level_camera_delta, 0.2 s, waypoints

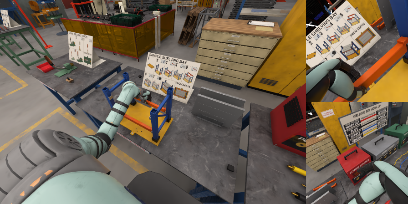R 476 139 27, -31 57 76, 93 34 13, 81, tips 13 -10 103, 18 89 104, 3 90 105. L -59 557 505, 10 99 -6, -54 0 -84, 11, tips 13 -25 104, 18 -49 105, 3 -49 105. Base. Head 32 43. Camera 1403, -4 74 67, 100 5 0

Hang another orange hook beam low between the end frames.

R500500500500500500500t500500500i500500500m500500500 L500504500500501500489t500488496i499507497m500504498 B500500500
